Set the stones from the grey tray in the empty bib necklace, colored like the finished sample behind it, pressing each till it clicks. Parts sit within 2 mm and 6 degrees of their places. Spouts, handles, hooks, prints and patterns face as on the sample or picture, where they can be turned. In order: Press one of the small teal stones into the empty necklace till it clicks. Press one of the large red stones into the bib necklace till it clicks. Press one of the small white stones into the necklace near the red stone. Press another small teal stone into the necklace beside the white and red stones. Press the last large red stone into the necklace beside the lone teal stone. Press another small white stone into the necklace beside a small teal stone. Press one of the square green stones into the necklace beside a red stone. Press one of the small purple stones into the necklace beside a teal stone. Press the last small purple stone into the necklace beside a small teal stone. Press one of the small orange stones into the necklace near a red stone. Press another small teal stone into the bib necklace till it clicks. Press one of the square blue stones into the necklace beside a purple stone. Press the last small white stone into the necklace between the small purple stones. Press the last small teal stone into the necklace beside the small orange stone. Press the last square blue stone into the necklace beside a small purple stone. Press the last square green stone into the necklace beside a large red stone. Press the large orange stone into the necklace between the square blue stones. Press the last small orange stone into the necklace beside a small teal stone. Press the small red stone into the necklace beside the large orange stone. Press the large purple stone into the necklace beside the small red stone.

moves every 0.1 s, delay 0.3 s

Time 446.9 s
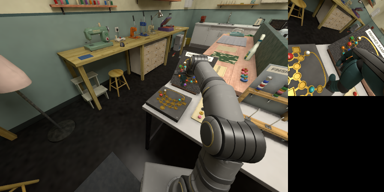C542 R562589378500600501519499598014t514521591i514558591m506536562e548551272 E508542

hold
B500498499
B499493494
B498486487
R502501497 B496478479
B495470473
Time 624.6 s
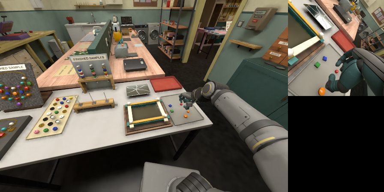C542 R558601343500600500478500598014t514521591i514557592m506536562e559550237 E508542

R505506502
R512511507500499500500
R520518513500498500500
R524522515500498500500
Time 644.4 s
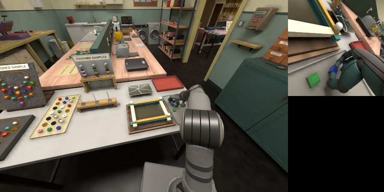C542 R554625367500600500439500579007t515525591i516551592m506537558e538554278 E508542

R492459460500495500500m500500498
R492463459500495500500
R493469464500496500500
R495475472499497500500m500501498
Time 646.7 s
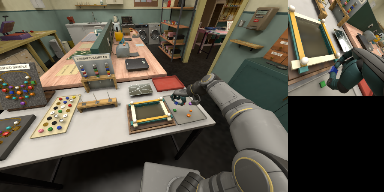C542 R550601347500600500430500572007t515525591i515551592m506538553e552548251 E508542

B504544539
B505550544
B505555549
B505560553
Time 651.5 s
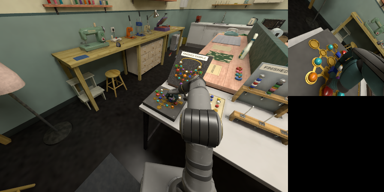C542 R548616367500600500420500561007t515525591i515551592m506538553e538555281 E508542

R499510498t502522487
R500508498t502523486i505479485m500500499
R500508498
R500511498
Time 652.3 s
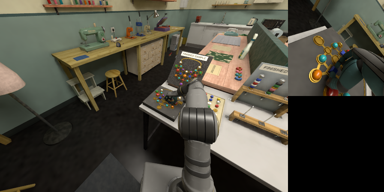C542 R547622368500600501417499556007t516525590i515551592m506538553e538557284 E508542

hold
R499508498t500512495i502487494
R499503498t500500501i500499500
R499500498t500499500i500501500
R499499498t500498500i500502500
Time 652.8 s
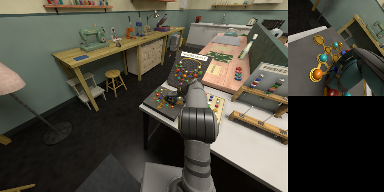C542 R548622368500600501417500556007t516525590i515552591m506538553e538557284 E508542

R500496498t500497500i500502500
R500492497t500497500i500503500
R501485494501505500500t499497500i499505500m500499503e496500501
R501479490501511500500t499499500m500500505
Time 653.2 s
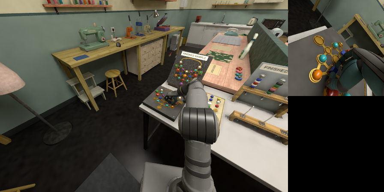C542 R547621367500600500417500556010t516523590i515553591m506538553e539557283 E508542

R501473482500515500500t499500501m500500505
R503470474500516500500m499500505
R503471468500515500500m499500504
R503474466500515500500t499500500m500499504
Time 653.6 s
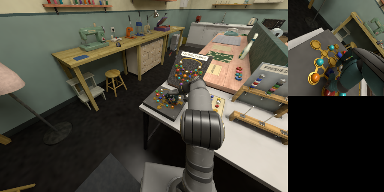C542 R548614364500600500424500565014t515521590i514558592m506537557e539553276 E508542

R502478471499513500500
R502482477499511500500
R501490486
R500497491
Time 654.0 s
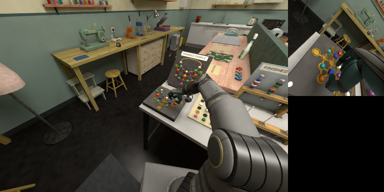C542 R549604354500600500438500579014t514521591i514558592m505536562e550548256 E508542

hold
hold
hold
hold
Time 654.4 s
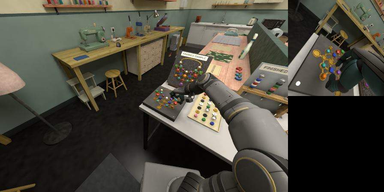C542 R549601351500600500442500582014t514521590i514558592m506536562e554548251 E508542

hold
R499501497
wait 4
B500497497
B499490491
B497482484
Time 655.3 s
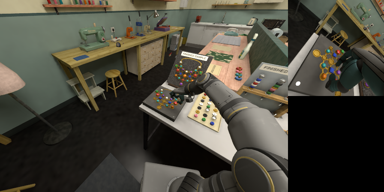C542 R549601351500600500442500582014t514521590i514558592m506536562e554548252 E508542

B496474478
B495467472
B493460466
B492454460
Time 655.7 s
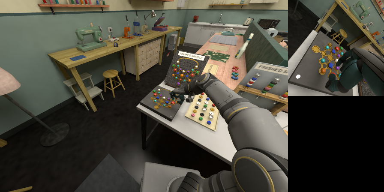C542 R550601351500600500442500582014t514521590i514558592m506536562e556548251 E508542

B491448455
B490444451
B489439448
B488436445
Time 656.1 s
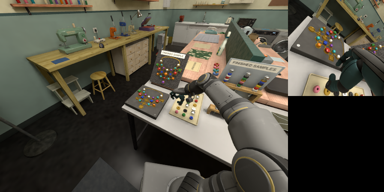C542 R550601351500600500442500582014t514521590i514558592m506536562e557548251 E508542

B488433442
B487431439
B487429438
B487429438
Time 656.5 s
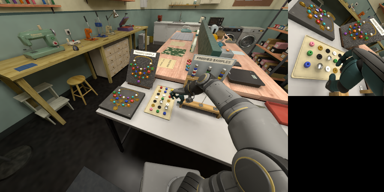C543 R549601351500600500442500582014t514521590i514558592m506536562e558548250 E508542

B487430439
B487431440
B487433442
B488436445
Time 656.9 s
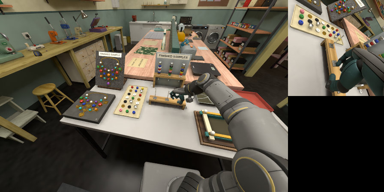C543 R549601351500600500442500582014t514521590i514558592m506536562e558548250 E508542

B489440448
B490444451
B491449455
B492455461
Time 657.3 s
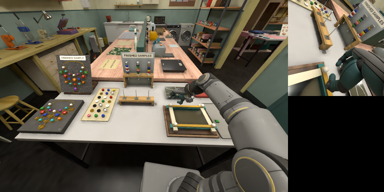C542 R549601351500600500442500582014t514521590i514558592m506536562e557548250 E508542

B494461466
B495468472
B496475478
B497482485
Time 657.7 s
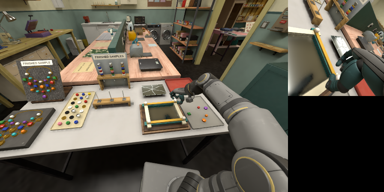C542 R549601351500600500442500582014t514521590i514558592m506536562e556548251 E508542

B499490491
hold
R498501497
hold
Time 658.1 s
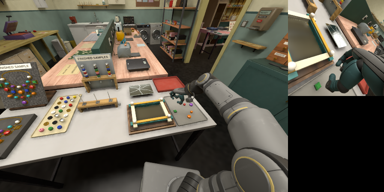C542 R549601351500600500442500582014t514521590i514558592m506536562e554548252 E508542

hold
R502511498500505500500
R504522499500509500500
R506535501500514500500
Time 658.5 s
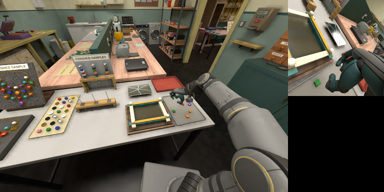C542 R549601351500600500442500582014t514521590i514558592m506536562e554548252 E508542

R508542503500516500500
R507541502500518500500
R505534500501518500500
R503523498501515500500
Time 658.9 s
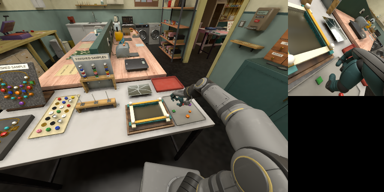C542 R551611353500600500453500588014t514521590i514558592m506536562e552548253 E508542

R501514497500512500500
R499506497500507500500
hold
hold
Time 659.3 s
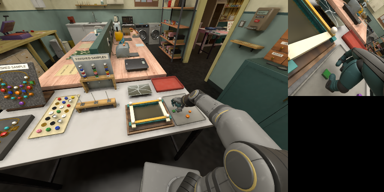C542 R554623354500600500473500596014t514521590i514558592m506536562e551548254 E508542

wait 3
R500499496
hold
R500499496
hold
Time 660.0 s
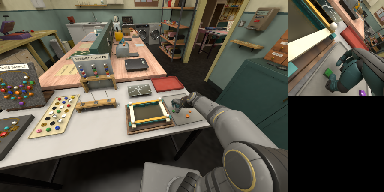C542 R553624354500600500477500597014t514521590i514558592m506536562e551548254 E508542

hold
R498504496
R497509496500499500500
R498511496
R499509496t500503500i500497500
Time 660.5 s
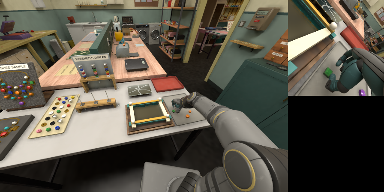C542 R554624354500600500477500597014t514521590i514558592m506536562e551548255 E508542

R499506496t501505500i501495500
R499503496i501495500
R499501496i500495500
Rt499497500i500495500
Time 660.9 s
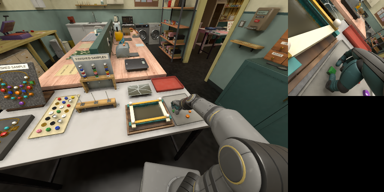C542 R553628354500600500476500597011t514522590i514557592m506536562e549548257 E508542

Ri500499500
Rt500501499i501498498m500500499
Rt501504498i501498498m500500498
R499498496t501505498i501496498m500500497
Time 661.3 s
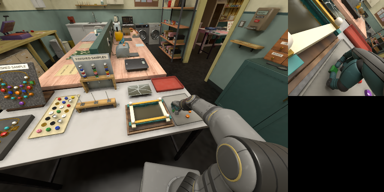C542 R553629354500600500476500597007t514524590i515551592m506536562e549548257 E508542

R499495496t500504499i500495499m500500497
R499492496500501500500t500504499i500494498m500500497
R500486494499507500500t500505498i501493497m500500497
R501480493499514500500t500507498i501492497
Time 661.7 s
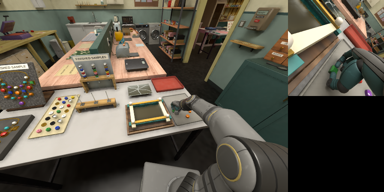C542 R553629354499600500476500597007t515525590i515551591m506536560e549548256 E508542

R504472489500518500500
R508468486500520500500t501508497i502491496m500500498
R513466482500520500500t501510496i502490495
R515467480500520499500
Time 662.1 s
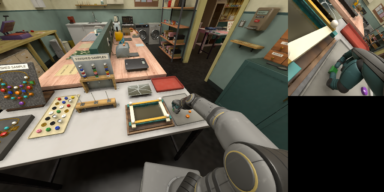C542 R554623353500600499487500599006t514525591i515551592m506536557e553548250 E508542

R515469479500520499500m500501498
R514472479500520500500e500502488
R511477483500517500500
R508482487500514500500
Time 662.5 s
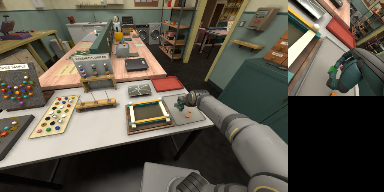C542 R559610347500600500512500599006t515524591i515550592m506536555e556549239 E508542

R505489492500508500500
R502496495
hold
hold
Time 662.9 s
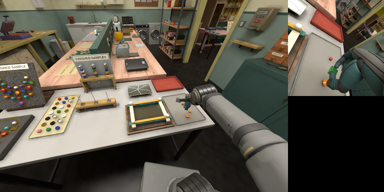C542 R563602342501600500533500594007t515524591i515550592m506537553e556550234 E508542

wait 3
R499501498
hold
hold
R500501498
hold
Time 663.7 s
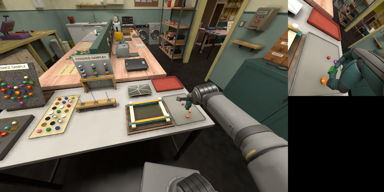C542 R563601341500600500534500594007t515524591i515550592m506537553e556550234 E508542

hold
B500502501
B501507506
B502514512
B503522518
B503529525
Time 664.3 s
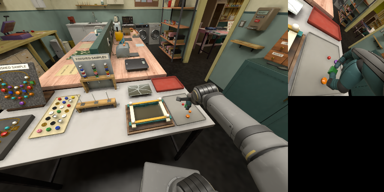C542 R563601341500600500534500594007t515524591i515550592m506537553e555550234 E508542

B504536531
B505542536
B505548541
B505554546
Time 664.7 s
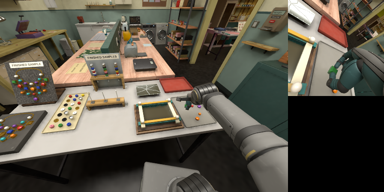C542 R563601341500600500534500594007t515524591i515550592m506537553e556550234 E508542

B505559550
B506563554
B506566557
B506569559
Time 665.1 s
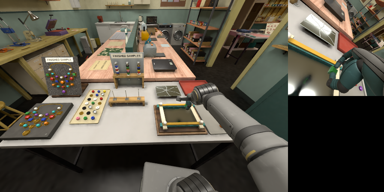C542 R563601341500600500534500594007t515524591i515550592m506537553e559550233 E508542

B506571560
B506572561
B506572561
B506572561
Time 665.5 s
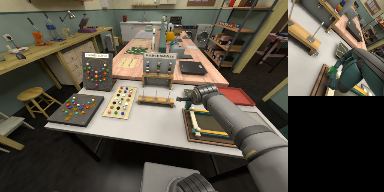C542 R563601341500600500534500594007t515524591i515550592m506537553e556550234 E508542

B506570560
B506568559
B506565556
B505562553
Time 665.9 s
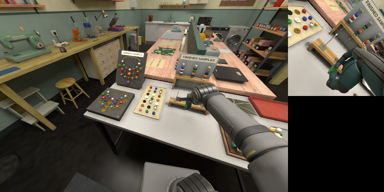C543 R563601341501600500534500594007t515524591i515550592m506537553e556550234 E508542

B505557549
B505552544
Rt500510495 B505547540
B504541535
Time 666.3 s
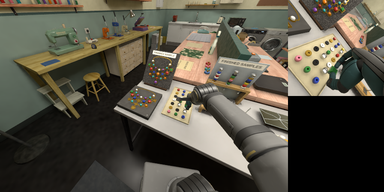C542 R563601341501600500534500594007t515524591i515550592m506537553e556550234 E508542

B504534529
B503527523
B503520517
B502512510
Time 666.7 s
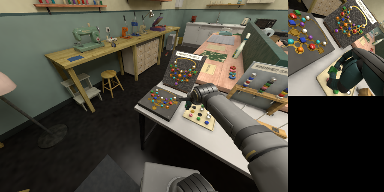C542 R563601341501600500534500594007t514524591i515550592m506537553e556550234 E508542

B501505504
hold
hold
hold
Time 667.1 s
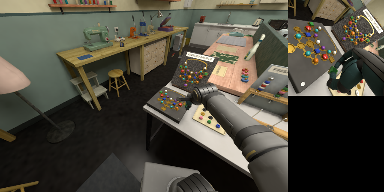C542 R563601341501600500534500594007t514524591i515550592m506537553e556550234 E508542

hold
R504505506500503500500
R509510515500506500500
R514516525500509500500
R517520531500511500500
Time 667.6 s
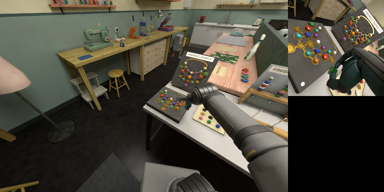C542 R563601341500600500534500594007t514524591i515550592m506537553e556550235 E508542

R520522535501511500500
R520522535501511500500
R517521530501511500500
R512520522501512500500
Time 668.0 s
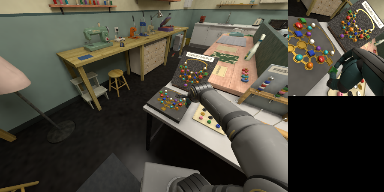C542 R568607352500600499545500589007t514524591i515550592m506537553e550548249 E508542

R507515513501510500500
R504510506501508500500
R502505502
hold
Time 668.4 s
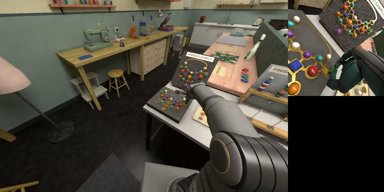C542 R575615363500600500559500581007t514524591i515550592m506537553e546549263 E508542

hold
hold
R499505497500503500500t500513494i502488493
R498510497500506500500t502519489i504483488
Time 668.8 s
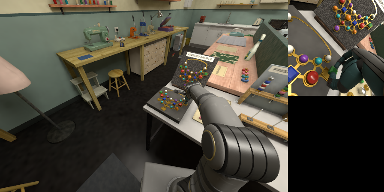C542 R575617364500600500562500578007t514524591i515550592m506537553e545549265 E508542

R498512497t503523486i505479485
R498510498
R500508498
R500509498i505479484
R500511497
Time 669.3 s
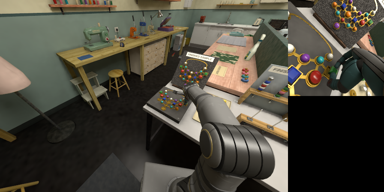C542 R575620364500600500566500575007t514525591i515550592m506537553e544549266 E508542

R500515497499500500500
R500515497
R499515498
hold
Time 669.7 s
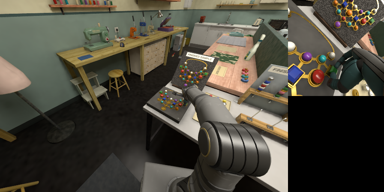C542 R575622365500600501566499575007t514525590i515551592m506537553e544550267 E508542

hold
R500508498t502517492i503483491
R500502498t501506498i501493498
R500500498t500499500i499500500
R499498498i499500500
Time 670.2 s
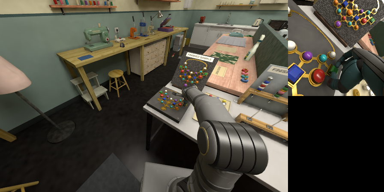C542 R575622365500600501566499575007t514525590i515552591m506537553e544550268 E508542

R499495497500499500500t500499500i500501500
R499490495500498500500t500498500i500502500
R499483489500496500500t499495500i499506500m500500501
R498477481500495500500t500494501i499508500m500499504
